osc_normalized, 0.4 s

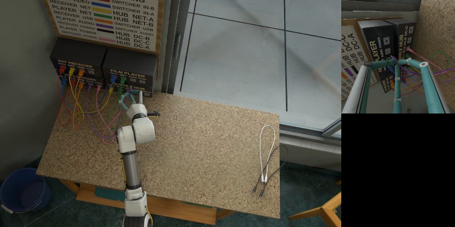R 804 -147 293, 79 35 -51, -62 47 -63, 6, tips 0 -13 200, 7 2 199, -7 2 199. Base. Camera 179 -307 1419, 45 -3 -89, 11 -99 8

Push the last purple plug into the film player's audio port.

[0.049, -0.008, 0.008, 0.000, 0.022, 0.014, 0.97, 0.000, 0.000, 0.000, 0.000, 0.000, 0.000, 0.000, 0.000, 0.000, 0.000, 0.000, 0.000]
